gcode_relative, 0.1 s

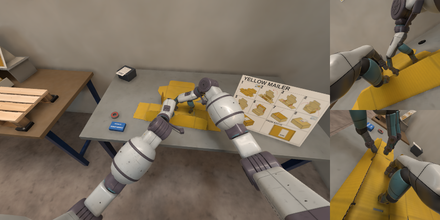R 747 -82 822, 0 0 -100, 25 97 0, 76, tips 19 9 153, 28 106 154, 6 104 154. L 681 0 890, 54 -7 -84, -83 9 -55, 22, tips 21 -38 153, 30 -80 155, 6 -80 155. Base. Head 3 49. Camera 153 5 1498, 65 4 -76, 6 -100 0

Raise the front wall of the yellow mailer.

T1 G91 G1 X0.0 Y0.0 Z0.0 A0.0 B0.0 C0.0 S72.5
T2 G91 G1 X-15.3 Y6.7 Z11.6 A0.5 B0.3 C-0.4 S42.9
T2 M100 (thumb) -0.1 6.4 0.7
T2 M100 (index) 0.0 -3.3 0.0
T2 M100 (middle) 0.0 -3.6 0.0
